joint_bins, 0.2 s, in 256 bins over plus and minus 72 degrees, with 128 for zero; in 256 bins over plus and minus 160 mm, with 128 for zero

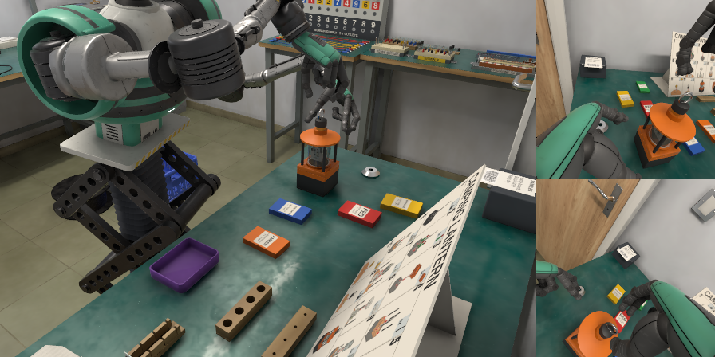R joints 106 12 -83 106 63 -98 91, 439 91 242, 0 0 -100, 100 0 0, 40, tips 15 19 125, 24 73 126, 6 74 125, -10 40 66, -21 39 60. L joints 6 39 9 118 82 -74 19, 439 196 126, -19 -71 -68, -97 23 3, 94, tips 15 9 124, 24 -98 127, 6 -102 126, -10 -40 66, -21 -39 60. Torso joints 236. Base. Camera 615 -797 561, -28 81 -52, 95 32 -1

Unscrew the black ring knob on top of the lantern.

128 128 128 128 128 128 128 56 129 140 126 127 122 126 128 122 126 128 128 126 128 129 126 133 120 120 117 133 132 121 250 128 128 128 128 128 128 128 128 128 128 128 128 128 128 128 128 128 128 128
